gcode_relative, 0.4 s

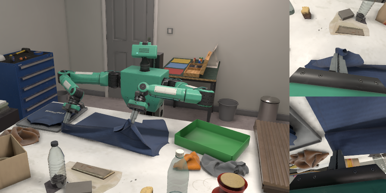R 579 -349 890, 63 -6 -78, 9 100 0, 2. L 596 146 1001, 67 -6 -74, -8 -100 0, 3. Base. Camera 1881 744 1687, -87 -35 -35, -38 92 2

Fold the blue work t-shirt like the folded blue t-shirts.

T1 G91 G1 X17.6 Y-1.5 Z-6.1 A0.0 B-0.3 C0.0 S0.6
T2 G91 G1 X40.4 Y-3.0 Z-13.4 A-0.3 B-2.0 C0.0 S0.5
